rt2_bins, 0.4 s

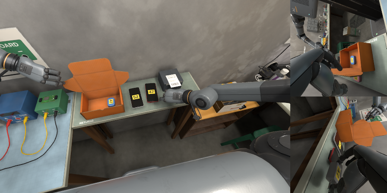R 477 -214 55, 64 -8 -77, 23 97 9, 32, tips 15 11 124, 26 75 125, 6 44 64, -13 42 57. L 578 292 203, 45 -43 -78, 69 72 0, 21, tips 17 -20 123, 26 -72 125, 6 -44 75, -13 -40 67. Base. Head -12 55. Camera 119 -14 620, 56 -11 -82, -20 -98 0

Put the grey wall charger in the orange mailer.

0 132 158 140 129 130 119 211 128 128 128 128 128 128 128 128 128 128 128 128 128 128 128 128 128 128 200 128 128 128 128 128 128 128 128 128 128 128 128 128 128 128 128 128
